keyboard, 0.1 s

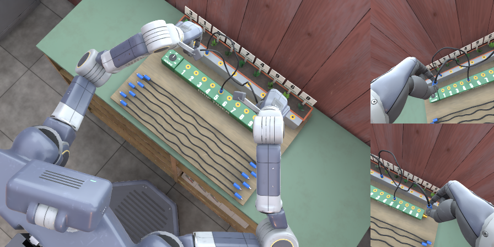R 226 1046 352, -18 97 14, 64 1 76, 1, tips 15 36 124, 16 59 126, 6 44 65, -10 43 57, -22 41 52. L 31 1048 536, 11 99 -9, -56 -1 -83, 1, tips 15 -36 124, 16 -59 125, 7 -45 64, -10 -43 56, -22 -42 51. Base. Camera 1363, 1 96 28, 100 -1 0

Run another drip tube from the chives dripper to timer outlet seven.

R> a4 r8 w13 i2 j3 x1 L> d18 r8 k2 l3 x1
